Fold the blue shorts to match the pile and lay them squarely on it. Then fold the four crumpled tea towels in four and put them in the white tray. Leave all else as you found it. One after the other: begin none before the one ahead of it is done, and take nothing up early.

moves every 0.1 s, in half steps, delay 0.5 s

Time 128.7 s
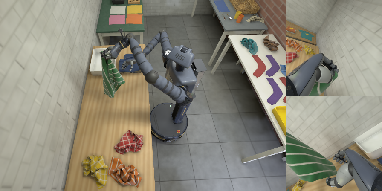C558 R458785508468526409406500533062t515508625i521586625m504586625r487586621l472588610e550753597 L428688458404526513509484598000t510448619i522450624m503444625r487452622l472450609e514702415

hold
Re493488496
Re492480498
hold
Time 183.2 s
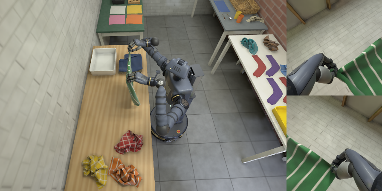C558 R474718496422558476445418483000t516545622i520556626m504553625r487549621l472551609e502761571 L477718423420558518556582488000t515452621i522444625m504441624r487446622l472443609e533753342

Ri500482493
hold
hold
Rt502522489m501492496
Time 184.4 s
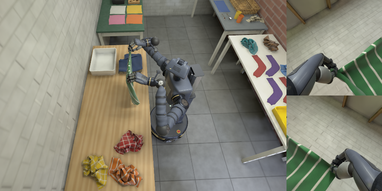C558 R474718496422558476445418483000t517545622i521556626m504552625r487548621l472550609e502761571 L477718423420558518556582487000t515452621i522444625m504441624r487446622l472443609e533753342

hold
hold
hold
hold
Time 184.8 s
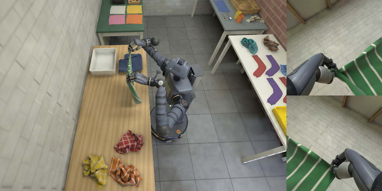C558 R474718496422558476445418483000t517545622i521556626m504552625r487548621l472550609e502761571 L477718423420558518556582487000t515452621i522444625m504441624r487446622l472443609e533753342

hold
hold
hold
hold
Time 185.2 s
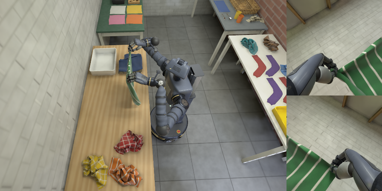C558 R474718496422558476445418483000t517545622i521556626m504552625r487548621l472550609e502761571 L477718423420558518556582487000t515452621i522444625m504441624r487446622l472443609e533753342

hold
hold
hold
hold
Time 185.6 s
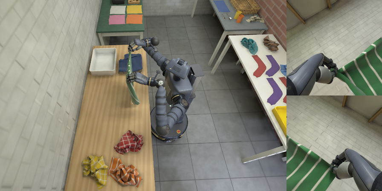C558 R474718496422558476445418483000t517545622i521556626m504552625r487548621l472550609e502761571 L477718423420558518556582487000t515452621i522444625m504441624r487446622l472443609e533753342

hold
hold
hold
hold
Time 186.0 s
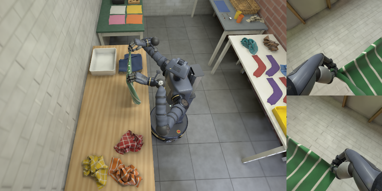C558 R474718496422558476445418483000t517545622i521556626m504552625r487548621l472550609e502761571 L477718423420558518556582487000t515452621i522444625m504441624r487446622l472443609e533753342

hold
hold
hold
hold
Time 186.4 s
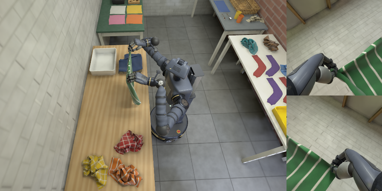C558 R474718496422558476445418483000t517545622i521556626m504552625r487548621l472550609e502761571 L477718423420558518556582487000t515452621i522444625m504441624r487446622l472443609e533753342

hold
hold
R500498500501500498500 L502498501494504499500
R500498500503500495500 L502498501487510498500
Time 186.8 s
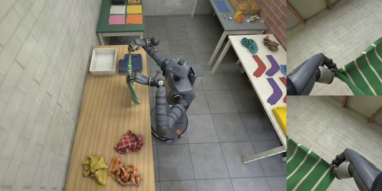C558 R474718496422558476445418483000t517545622i521556626m504552625r487548621l472550609e502761571 L477718423420558518556582487000t515452621i522444625m504441624r487446622l472443609e533753342

R500498500502500492500 L500498500481514497500
R501498498503500490500 L500498500476518495500
R502498501504500488500 L502498501471520495500
R502498501504500488500 L501498503471520495500
R502498501503500490500 L501498503471520495500
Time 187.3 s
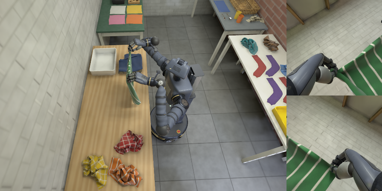C558 R474718496423559476443420483000t517545622i521556626m504552625r487548621l472550609e502760570 L477718423421559518556581482000t515452621i522444625m504441624r487446622l472443609e533753342

R500498500503500490500 L501498503471520495500e500488504
R499498502504500488500 L501498503472522493500
R500500500504500488500 L501498503472520493500t502490496
R500500500504500488500 L501498503471520495500
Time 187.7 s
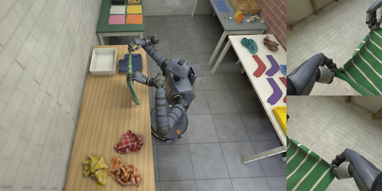C558 R474718496429567478436425481000t517545622i521556626m504552625r487548621l472550609e501757568 L477718424427566515555571457000t515452620i522444625m503441624r487446622l472443609e533753342

R500498500504500488500e506484496 L500498504471520495500
R500498500503500490500e514482503 L500498504474520494500m501504499
R502498501503500490500 L501498503474520494500
R502498501504500488500e509484500 L501498503471520495500
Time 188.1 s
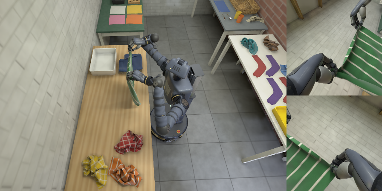C558 R474718496435573479430431479000t517545622i521556626m504552625r487548621l472550609e500755567 L477718424432573511550557435000t515452620i522444624m503441624r487446622l472443609e532751344

R500498500504500488500 L499498502471520495500
R499498502504500488500e511484501 L500500504471520495500
R500500500503500490500 L500500504472518493500
R500500500503500490500e511484501 L501500503472518493500
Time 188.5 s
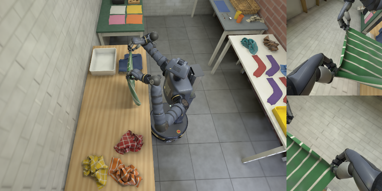C558 R474718496440578481426437477000t517545622i521556626m504552625r487548621l472550609e502752566 L478718424436577507542542420000t515451621i522444625m504440624r487446622l472443609e530748348

R500498500504500488500 L503498504473518496500
R500498500503500490500e511486501 L501498503479516496500t503490496
L501498503484512496500
R500498500501500498500
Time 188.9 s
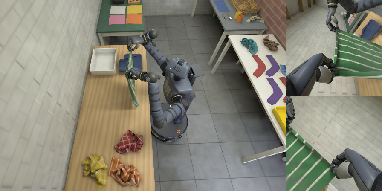C558 R474718497446583483421444476000t517545622i521556626m504552625r487548621l472550609e504748566 L477718425441580499531522408000t515451620i522444624m504440625r487446622l472443609e527743354

Li499509497l500501500
L500500500500500500500m500505498r500501500
hold
hold
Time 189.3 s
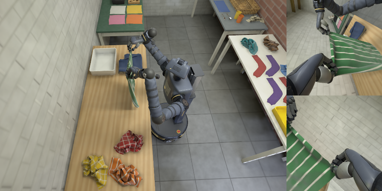C558 R475718497452586485417450475000t517545622i521556626m504552625r487548621l472550609e506745566 L478718425443582493520506402000t515451621i522444624m504440625r487446622l472443609e525740359

Li498510496
hold
hold
hold
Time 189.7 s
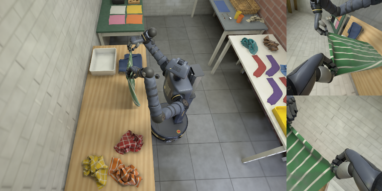C558 R474718497452587485417450475000t517545622i521556626m504552625r487548621l472550609e506745566 L478718425443582493520505402000t515451621i522444625m503440625r487446622l472444609e525739359

hold
hold
hold
hold
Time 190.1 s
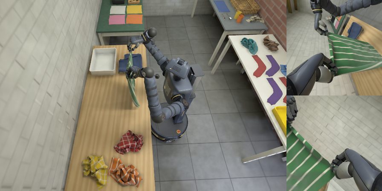C558 R474718497452587485417450475000t517545622i521556626m504552625r487548621l472550609e506745566 L478718425443582493520505402000t514451621i521444625m503440625r487446622l472444609e525739359

hold
hold
hold
hold
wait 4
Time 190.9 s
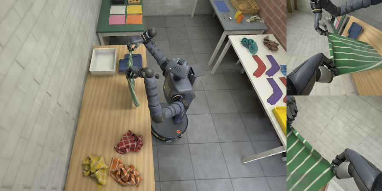C558 R474718497452587485417450475000t517545622i521556626m504552625r487548621l472550609e506745566 L478718425443582493520505402000t514451621i521444625m503440625r487446622l472444609e525739359

hold
hold
hold
hold
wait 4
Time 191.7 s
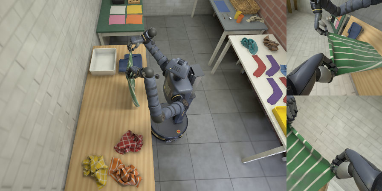C558 R474718497452587485417450475000t517546622i521556626m504552625r487548621l472549609e506745566 L478718425443582493520505402000t514451621i521444625m503440625r487446622l472444609e525739359

hold
Rl500499500
hold
hold
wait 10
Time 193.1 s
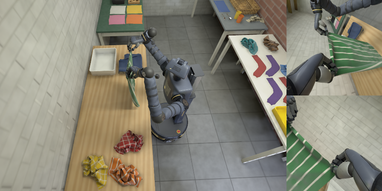C558 R474718497452587485417450475000t517546622i521556626m504552625r487548621l472549609e506745566 L478718425443582493520505402000t514451621i521444625m503440625r487446622l472444609e525739359

hold
hold
hold
hold
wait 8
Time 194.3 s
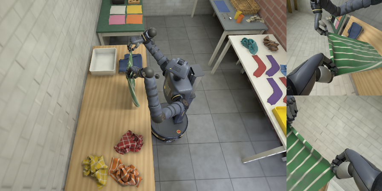C558 R474718497452587485417450475000t517546622i521556626m504552625r487548621l472549609e506745566 L478718425443582493520505402000t514451621i521444625m503440625r487446622l472444609e525739359

R497498496e508494502 L498508499504496500500
R492496489500502500500e511488501 L495516497510492503500
R487492482499506502500e509482496 L491524496518486504500
R484490479500506504500e502482487 L488528496523484507500
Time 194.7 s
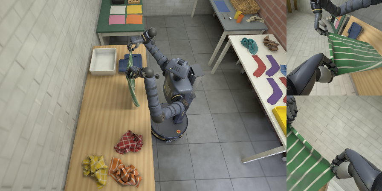C558 R474718497452587485417450475000t517546622i521556626m504552625r487548621l472549609e506745566 L478718425443582493520505402000t514451621i521444625m503440625r487446622l472444609e525739359

R483488476500506504500 L488532496524482505500
R482490478498508504500 L488532496524482505500
R481492479498508504500 L487532498524482505500e516532463
R483490480500506504500 L487532498524480505500
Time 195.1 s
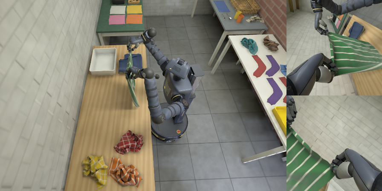C558 R473717495452587485417450476000t517546622i521556626m504552625r487548621l472549609e507743565 L477720425442581494524510403000t514451621i521444625m503440625r487446622l472444609e525743356

R484490479500506504500 L489532499524480505500
R483492480498508504500 L489530499524482505500
R485494481498508504500 L489530499523482507500t503490495
R485492481500506504500 L489532499523480507500
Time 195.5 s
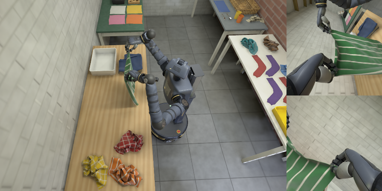C558 R469715490449585488417447481000t517546622i521556626m504552625r487548621l472549609e506740561 L474728425438579501537530412000t514451621i521444625m503440625r487447622l472444609e527751348

R485492481500506504500 L492532498526480506500
R486494484500506504500 L492530498524482505500m501505498
R487496482500506504500 L491530500524486501500
R486496484498508504500 L491530500527488495500
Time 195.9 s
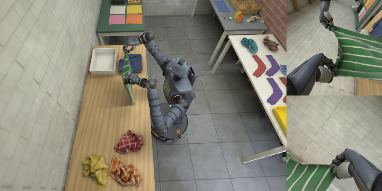C558 R465713486446584490418445485000t517546622i521556626m504552625r487548621l472549609e504737557 L471733425435576505546545423000t514451621i521444625m503440625r487447622l472444609e530757342

R486496484499508502500 L489528499529490492500
R487496485501508503500 L489528499528490489500
R488496483500508504500 L491528500528492489500
R487496485500508504500 L490528502528492489500
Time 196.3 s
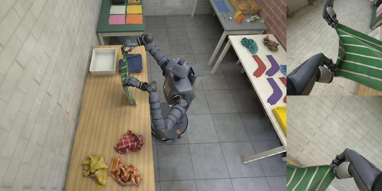C558 R462712482443582492419443488000t517546622i521556626m504552625r487548621l472549609e503735552 L469740425431572509553559439000t514451621i521444625m504440625r487447622l472444609e531763339

R487496485499508502500 L491528504528492489500
R487496485499508502500 L491528504528492489500
R489498486501508503500 L491528504529492490500
R489498486501508503500 L492528507529492490500
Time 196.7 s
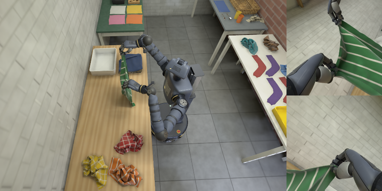C558 R459711479442581496419441493000t517546622i521557626m504552625r487548621l472549609e502733548 L467746425434573519561567457000t514451621i521444625m504440625r487447622l472444609e531769337

R489496486501508503500 L492528507528492489500e496526500
R488496487500506504500e504488484 L491528509528492489500e497524501
R488498487498506504500 L491528509528492489500
R490498488499508502500 L493530510528492489500
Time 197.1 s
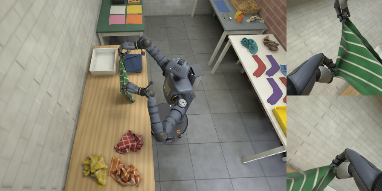C558 R456710475440580500420440499000t517546622i521557626m504552625r487548621l472549609e501731544 L465753426439572533569569478000t514451621i521444625m504440625r487447622l472444609e530775337

R490498488501508503500 L493530510528492489500
R490498488500508504500 L493528510528492489500
R490498488500508504500 L493528510528492489500
R491498491499508502500 L495526511527492491500
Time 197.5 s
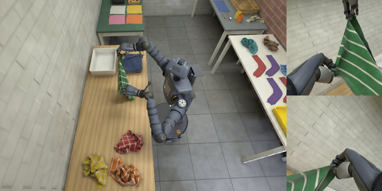C558 R454710473438579502422438502000t517546622i521557626m504552625r487548621l472549609e501729540 L463758428442569543574567494000t514451621i521444625m504440625r487447622l472444609e529781337

R493498492499506502500 L496522509521494493500
R496498494 L496516507516496495500
R499498497 L498508504509498496500
R500498500500502500500
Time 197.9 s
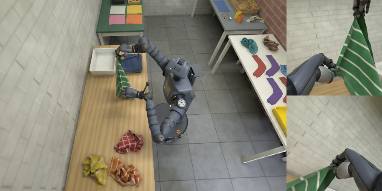C558 R451709470437577507423436508000t517546622i521556626m504552625r487548621l472549609e501728536 L462765431444562555580559514000t514451621i521444625m504440625r487446622l472444609e527788339

hold
hold
hold
hold
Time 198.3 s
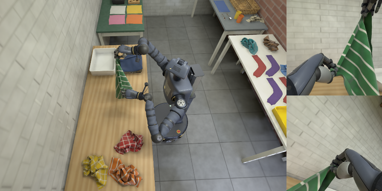C558 R450709469436577508424436510000t517546622i521556626m504551625r487548621l472549609e501727533 L461768433445557561581553524000t514451621i521444625m504440625r487446622l472444609e526793341

hold
hold
L500502500t503492497i499508497m500504498r500499500l500499500
Lt502505501i500499499m500498499r500493500l499493501
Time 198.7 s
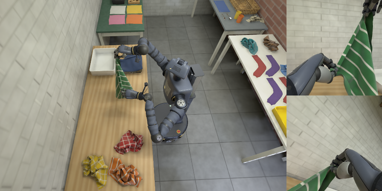C558 R450709469436577509424436510000t517546622i521556626m504551625r487548621l472549609e501727533 L461768433445557561582553524000t514451621i521444625m504440625r487446622l472444609e526793341

Lt501520503i500489500m500492500r500486500l499490501
Lt501525504i500486501m500491501r500489499l500487500
Lt500521503i500486501m500492501r500491500l501490500
Li500494500r500495500l501493499
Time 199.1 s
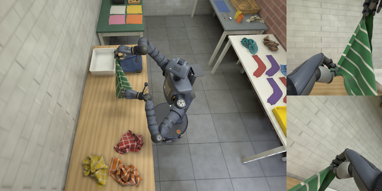C558 R450709469436577509424436510000t517546622i521556626m504551625r487548621l472549609e501727533 L461768433445558561582553524000t514451621i521444625m504440625r487446622l472444609e526793341

Lt500503500i500499500m500499500r500496500
hold
L502500501l500499500
hold
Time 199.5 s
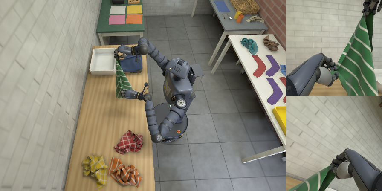C558 R450709469436577509424436510000t517546622i521556626m504551625r487548621l472549609e501727533 L461768433445558561582552524022t515470624i521433625m504432625r487434621l472433610e526793341

L500502500
L500502500
hold
hold
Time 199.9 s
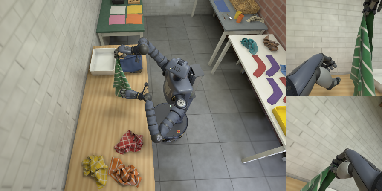C558 R450709469436577509424436510000t517546622i521556626m504551625r487548621l472549609e501727533 L461768433445558561582553524031t515476624i521430625m504430625r487429621l472428609e526793341

L502500501
hold
hold
L500500500
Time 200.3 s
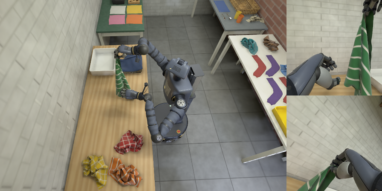C558 R450709469436577509424436510000t517546622i521556626m504551625r487548621l472549609e501727533 L461769433445558561582552524031t515476624i521430625m504430625r487429621l472427609e526793341

hold
hold
hold
hold
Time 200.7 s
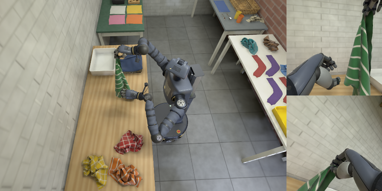C558 R450709469436577509424436510000t517546622i521556626m504551625r487548621l472549609e501727533 L461769433445558561582553524031t515476624i521430625m504430625r487429621l472427609e526793341

L504502497504496497500t500504500i500497500m500497500r500497500l500497500
L507506495508492493500t500505500i500495500m500495500r500495500l500495500
L510510494513488487500t500505500m500495500
L510512489515484483500
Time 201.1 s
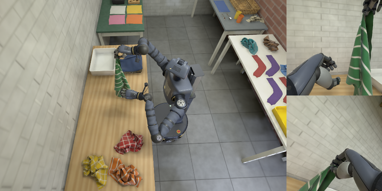C558 R450709469436577509424436510000t517546622i521556626m504551625r487548621l472549609e501727533 L461769433445558561582553524031t515476624i521430625m504430625r487429621l472427609e526793341

L512512490516482481500e491490509
L512512490516482481500
L512512490516482481500
L513512488517482479500
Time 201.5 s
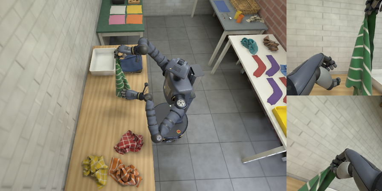C558 R450709469436577509424436510000t517546622i521556626m504551625r487548621l472549609e501727533 L462770432445557561582548529038t515480624i521427625m504427625r487426621l472424609e525794341

R500500500 L513510488516482481500
L512512490516482481500
L513512491516482481500
L512512490516482481500
